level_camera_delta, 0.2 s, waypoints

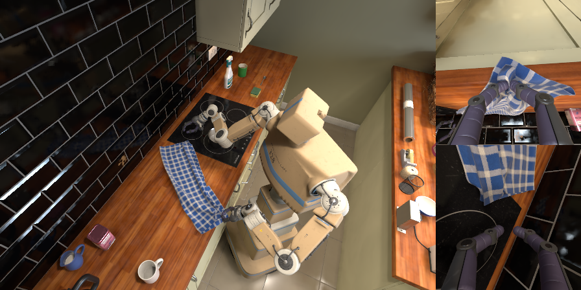R -182 1184 1110, -73 67 -13, -66 -74 -11, 15, tips 0 -16 146, 0 16 147. L 64 1237 542, -54 79 29, -47 1 -88, 0, tips 0 9 147, 0 -6 148. Camera 2165, 2 77 64, 100 -3 0

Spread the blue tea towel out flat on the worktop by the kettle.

R500500500500500500501i500500500 L500500500t500503497i500497495
